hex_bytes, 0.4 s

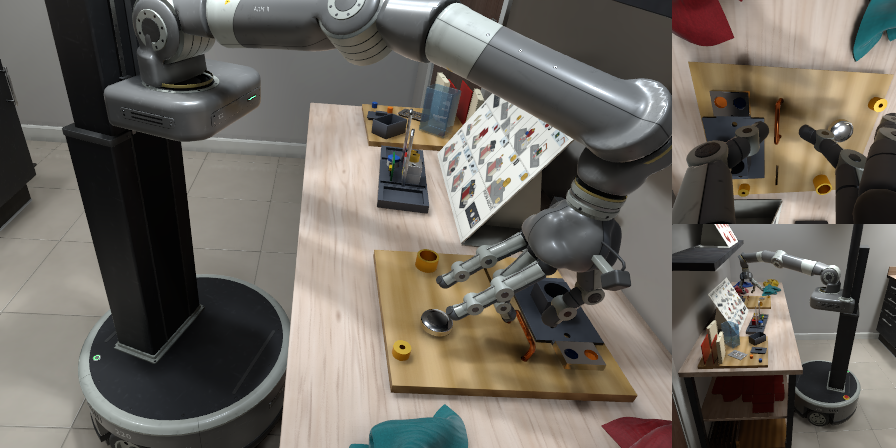R 315 444 478, -9 100 0, -100 -9 -2, 40, tips 0 -33 176, 30 123 158, 0 31 178, -30 124 157. Base. Camera 1329, 4 55 83, 100 -8 0

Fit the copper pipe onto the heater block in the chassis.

8077F880F800800800BB4800800800800800800800800800800800800800800800
